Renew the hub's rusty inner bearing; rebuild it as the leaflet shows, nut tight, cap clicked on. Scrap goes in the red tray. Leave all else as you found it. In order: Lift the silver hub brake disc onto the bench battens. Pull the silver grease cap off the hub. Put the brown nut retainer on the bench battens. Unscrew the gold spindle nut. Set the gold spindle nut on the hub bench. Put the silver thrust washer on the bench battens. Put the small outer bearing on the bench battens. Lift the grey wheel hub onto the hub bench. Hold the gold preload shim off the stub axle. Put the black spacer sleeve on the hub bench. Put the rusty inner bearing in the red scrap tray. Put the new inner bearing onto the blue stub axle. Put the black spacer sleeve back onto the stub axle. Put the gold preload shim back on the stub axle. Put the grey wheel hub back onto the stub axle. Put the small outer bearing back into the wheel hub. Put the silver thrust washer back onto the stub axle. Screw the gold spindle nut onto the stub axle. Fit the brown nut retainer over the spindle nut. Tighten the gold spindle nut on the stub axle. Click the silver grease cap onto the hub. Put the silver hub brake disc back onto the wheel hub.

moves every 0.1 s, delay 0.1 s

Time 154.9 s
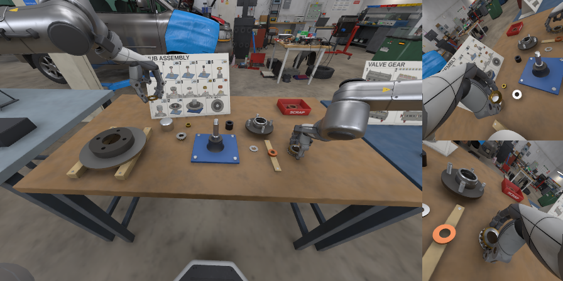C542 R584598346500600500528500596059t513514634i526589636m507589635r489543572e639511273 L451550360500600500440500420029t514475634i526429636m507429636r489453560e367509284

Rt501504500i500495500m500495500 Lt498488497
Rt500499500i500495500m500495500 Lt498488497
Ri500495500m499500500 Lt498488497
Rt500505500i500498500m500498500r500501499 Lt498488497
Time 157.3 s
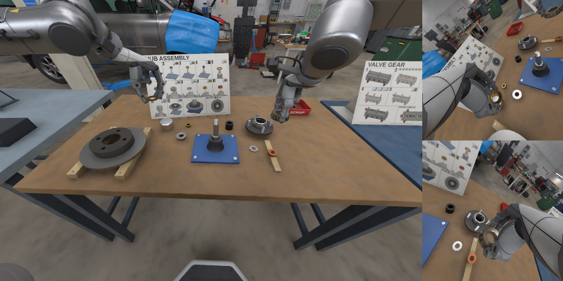C542 R552558348500600500528500596049t513518634i526582635m506583635r489547560e623492280 L451550360500600500440500420029t514475634i526429636m507429636r489453560e367509284

R430497503t502529493e441484539 Lt498488497
R430499503500500501500t502529493i499486498e438487536 Lt498488497
R431499503t501529493e437491531 Lt497488497
R435501503t501529493e439495527 Lt497488497
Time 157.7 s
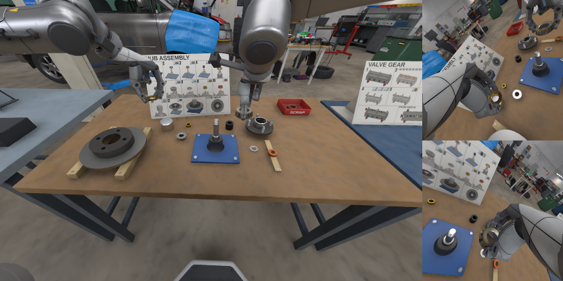C542 R527557349501600500529500596048t513518634i526582635m506583635r489547560e599484296 L451550360500600500440500420029t514475634i526429636m507429636r489453560e367509284

R452509502t501529493 Lt497488497
R471517501t501529493 Lt497488498
R489514500t501529493 Lt497488498
Rt501529493 Lt497488498
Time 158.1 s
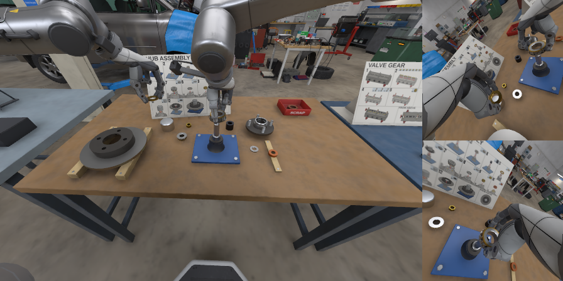C542 R506561350501600499529500596048t513518634i526582635m506583635r489547560e579484305 L451550360500600500440500420029t514475634i526429636m507429636r489453560e368509284

R502499499t501529493 Lt497488497
Rt501529493 Lt497488497
Rt501529493 Lt497488497
Rt501529493 Lt497488497
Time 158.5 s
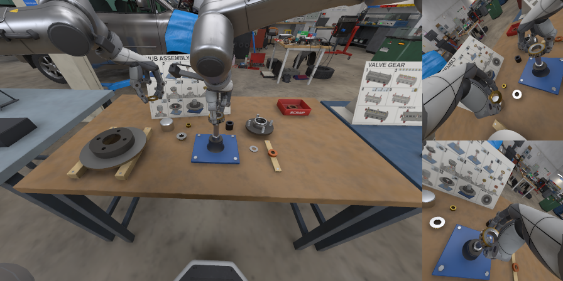C542 R504563351500600500529500596048t513518634i526582635m506583635r489547560e578484306 L451550360500600500440500420029t514475634i526429636m507429636r489453560e367509284

R502499499t501529493 Lt497488497
Rt501529493 Lt497488497
Rt501529493 Lt497488498
Rt501529493 Lt497488498
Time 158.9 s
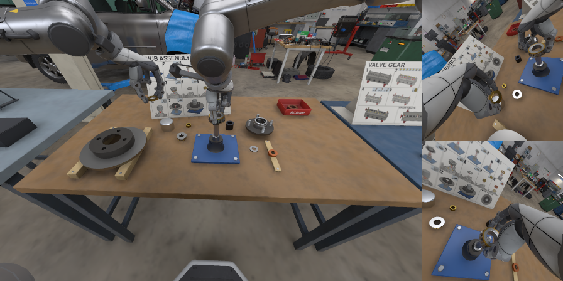C542 R505563351500600500529500596048t513518634i526582635m506583635r489547560e578485306 L451550360500600500440500420029t514475634i526429636m507429636r489453560e367509284

Rt501529493 Lt497488498
Rt501529493 Lt497488497
R502505499t501529493 Lt497488497
R502516498t501529493 Lt497488497
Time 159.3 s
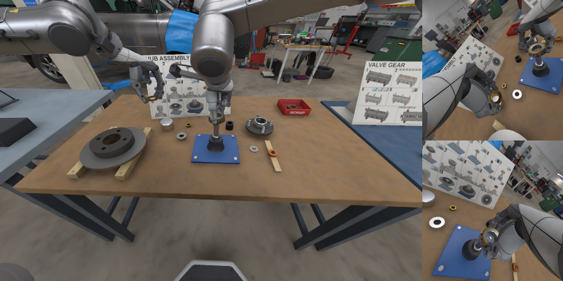C542 R505563351500600500529500596048t513518634i526582635m506583635r489547560e578485306 L451550360500600500440500420029t514475634i526429636m507429636r489453560e367509284

R501525499t501529493 Lt497488497
R501528499t501529493 Lt497488497
R501528499t501529493 Lt497488497
R501528498t501529493 Lt497488497
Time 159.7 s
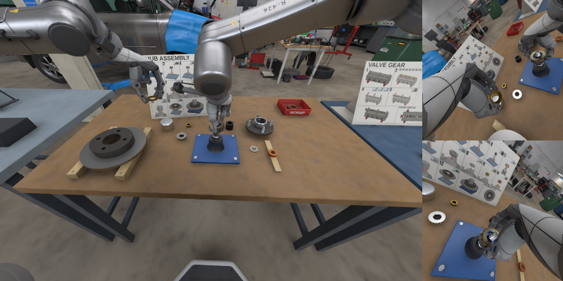C542 R505574351500600500528500596048t513518634i526582635m506583635r489547560e577488309 L451550360500600500440500420029t514475634i526429636m507429636r489453560e367509284

R501524499t501529493e492510508 Lt497488498
R501518499t500529493 Lt497488498
R501511499t500529493 Lt497488498
Rt500529493m501487497 Lt497488497
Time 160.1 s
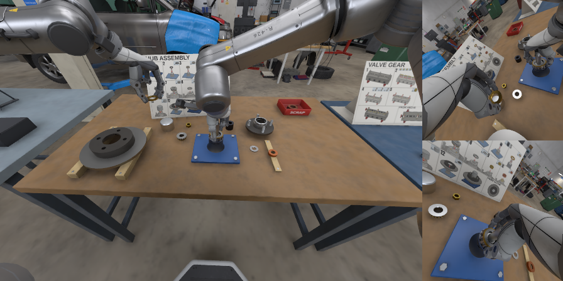C542 R505583351500600500528500596047t513518634i526581635m506582635r489547560e574492313 L451550360500600500440500420030t514475634i526429636m507429636r489453560e368509284

Rt500530493 Lt497488497
Rt500530493m500488498 Lt497488497
Rt500530493 Lt497488497
R501499499500500500500t500530492 Lt497488497
Rt500530492 Lt497488497
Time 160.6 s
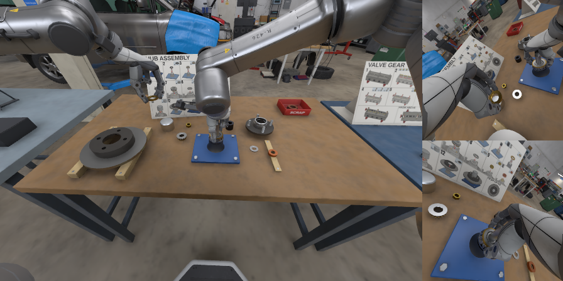C542 R505583351500600501528499596047t513518634i527580635m507582634r489547560e573492313 L451550360500600500440500420029t514475634i526429636m507429636r489453560e368509284

Rt500529492 Lt497488498
Rt500529493m500487497 Lt497488498
R501499499500500500500t500529493 Lt497488498
Rt500529493 Lt497488497
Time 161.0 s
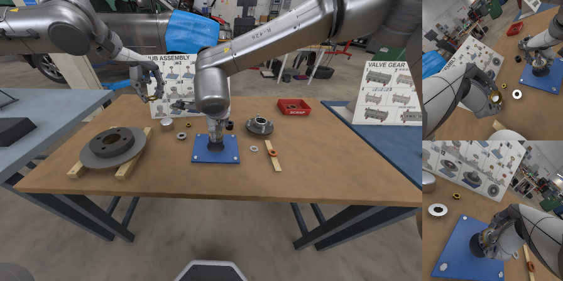C542 R505583351500600501528499596046t513519634i526581635m507582635r489547560e573492313 L451550360500600500440500420030t514475634i526429636m507429636r489453560e368509284

Rt500529493 Lt497488497
Rt500529493 Lt497488497
R501499499t500529493 Lt497488497
Rt500529493 Lt497488497
Rt500529493 Lt497488497
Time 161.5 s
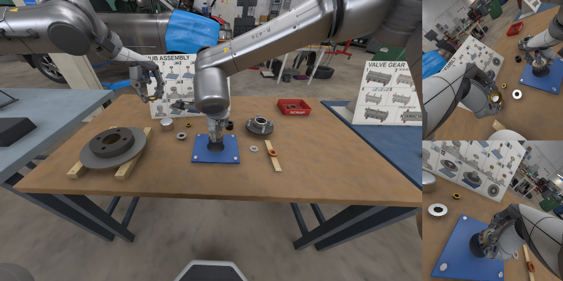C542 R504583351501600501528499596046t513519634i526581635m507582635r489547560e573492313 L451550360500600500440500420029t514475634i526429636m507429636r489453560e368509284

Rt500529493 Lt497488498
Rt500523495i498490498m500490498 Lt497488498
Rt500509499i499496500m500496500 Lt497488498
Rt500499500i500501500m500501500 Lt497488497
Lt497488497
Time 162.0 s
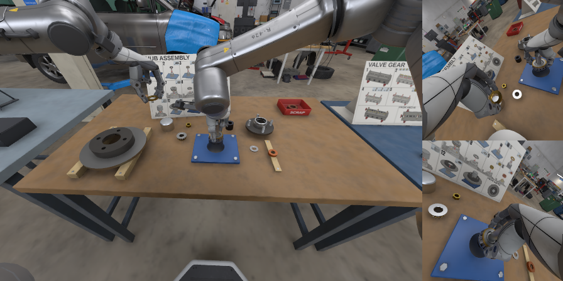C542 R504583351501600501528499596047t513519634i526581636m507582635r489547560e573492313 L451550360500600500440500420030t514475634i526429636m507429636r489453560e367509284

Rt500499500i500501500 Lt497488497
Ri500501500m500501500 Lt497488497
Rt500498500i500503500m500503500 Lt497488497
Rt499494500i500507500m500507500r500499503 Lt497488497
Rt499491500i499509500m500509500r500499505 Lt497488497
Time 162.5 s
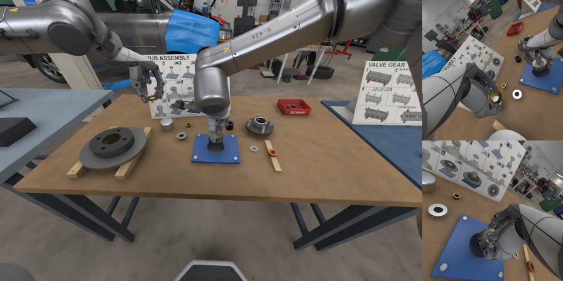C542 R504583351501600501528499596051t513517634i527583636m507584635r489547560e573492313 L451550360500600500440500420029t514475634i526429636m507429636r489453560e367509284

Rt499494500m500506500r500499506 Lt497488498
Rt500498500i499503500m500502500r500499506 Lt497488498
Rm500499500r500499505 Lt497488498
Rt500501500r500498504 Lt497488497
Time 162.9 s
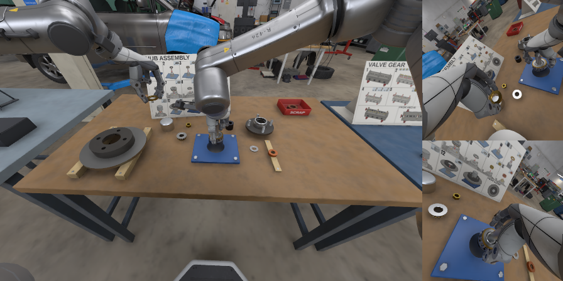C542 R504583351501600501528499596067t512509634i526592636m507593635r489545567e573492313 L451550360500600500440500420030t514475634i526429636m507429636r489453560e367509284

Rr500498503 Lt497488497
Rr500499502 Lt497488497
Lt497488497
Lt497488497
R501498499t500501500m500499500 Lt497488497
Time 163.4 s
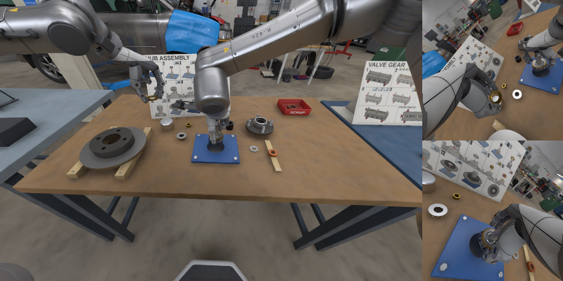C542 R504583351501600501528499596066t512510634i525592636m507592635r489543571e573492313 L451550360500600500440500420029t514475634i526429636m507429636r489453560e367509284

R502492499t501505500i500496500m500495500 Lt497488498
R502483499499500501500t501508500i500493500 Lt497488498
R502473499t501505500i500491500m500495500 Lt497488498
R501466499t501504500i500496500m500495500 Lt497488497
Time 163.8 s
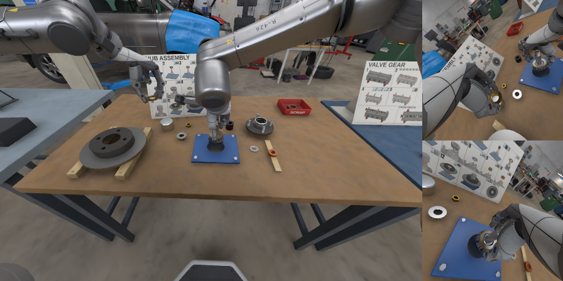C542 R505578351500600500528500596056t513515634i525587636m507587635r489543571e575491312 L451550360500600500440500420030t514475634i526429636m507429636r489453560e368509284

R501462499t501503500i500496500m500495500 Lt497488497
R502461501t500501500m500499500 Lt497488497
R508466513t500510499i500493499m500496499r500500498 Lt497488497
R515472528t500501500i500499500m500499500r500500499 Lt497488497
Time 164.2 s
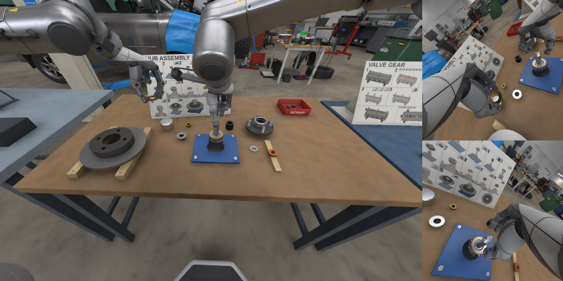C542 R505563351500600500528500596048t513518634i525582636m507583635r489543571e578485307 L451550360500600500440500420029t514475634i526429636m507429636r489453560e367509284

R523487543t500507499i500497499m500496499e512508503 Lt497488497
R528502553t499497500i500503500m500501500r500500501 Lt497488498
R528519553 Lt497488498
R525532548m500502501 Lt497488498
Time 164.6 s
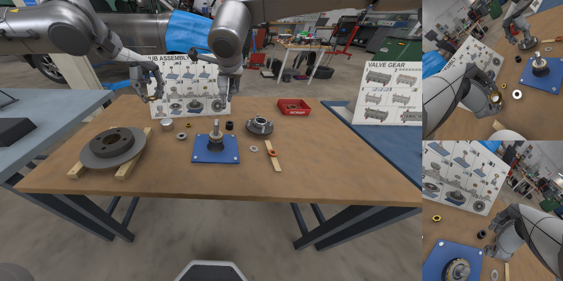C542 R514559370500600499528501596042t514522633i525580635m506581634r489543571e583488307 L451550360500600500440500420030t514475634i526429636m507429636r489453560e367509284

R520545537 Lt497488497
R514554525 Lt497488497
R508550512 Lt497488497
R503540504 Lt497488497
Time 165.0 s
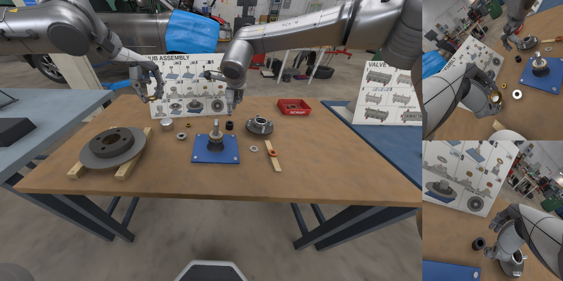C542 R521576384500600499528501596046t514520634i525581635m507582635r489544571e585500315 L451550360500600500440500420029t514475634i526429636m507429636r489453560e367509283

R501522500 Lt497488497
R500508499 Lt497488497
Lt497488497
Lt497488498
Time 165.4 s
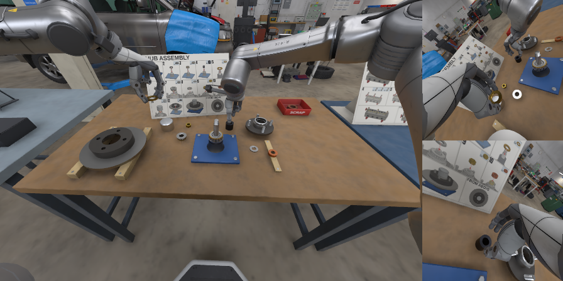C542 R522587385500600499528501596046t514520634i525582635m507582635r489544571e585506318 L451550359500600500440500420029t514475634i526429636m507429636r489453560e367509283

R501501499 Lt497488498
R500507498 Lt497488498
R499514498e494505504 Lt497488497
R499518498 Lt497488497
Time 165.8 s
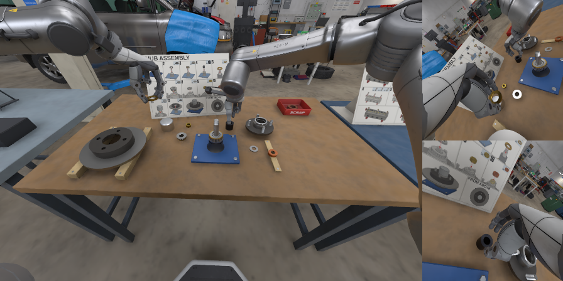C542 R522588385500600500528500596046t514520634i525582635m507582635r489544571e585506318 L451550360500600500440500420030t514475634i526429636m507429636r489453560e367509283

R500516499 Lt497488497
R501511499 Lt497488497
Lt497488497
Lt497488497
